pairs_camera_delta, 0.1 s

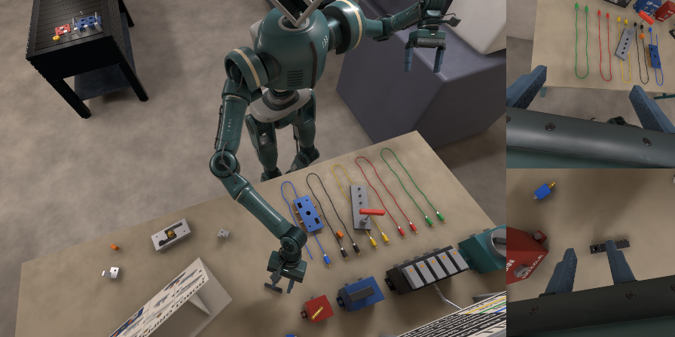R 93 381 882, -11 85 51, -94 -26 23, 39. L 599 -354 965, -1 97 23, -98 3 -20, 110. Base. Camera 1025, -7 -49 -87

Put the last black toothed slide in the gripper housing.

R: position x=+0 y=+0 z=-1 rotation rx=+0.1 ry=+0.4 rz=-0.1 grip=-5 | L: position x=+0 y=+0 z=+0 | base forward=+0 left=+0 turn_left=+0.0
